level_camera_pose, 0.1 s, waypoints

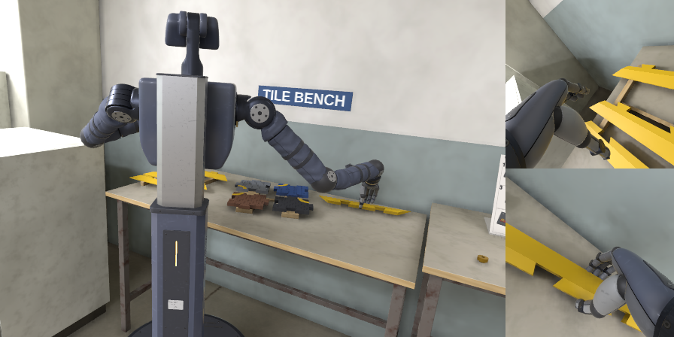R 527 505 1489, -9 100 4, 37 -1 93, 51, tips 15 13 124, 21 79 126, 4 79 126, -12 79 122, -28 74 109. L -403 338 1659, 0 98 18, 49 15 -86, 96, tips 15 12 123, 21 -106 124, 4 -106 125, -13 -107 122, -28 -104 102. Base. Camera 530, 2 24 97, 100 -6 0
R632626622491600504537499593051t500500500i500500500m500500500r500500500l500500500 L399585665500598518549515414096t500500500i500500500m500500500r500500500l500500500 B500500500

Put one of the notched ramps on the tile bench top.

R632626622490599503537500593056t500497500i500503500m500503500r500503500l500503500 L399585665501599517550515414096
